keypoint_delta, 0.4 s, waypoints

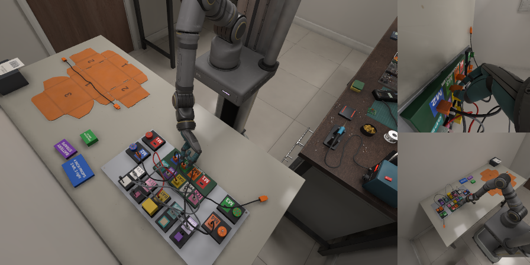R -14 648 323, -42 69 -59, 79 -6 -62, 4, tips 15 27 104, 15 50 106, 6 37 53. Base. Camera 696, 4 82 58, 100 -5 0

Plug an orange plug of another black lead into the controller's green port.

R490510508514499488507496494t504527488i504472486m500500500 B500500500
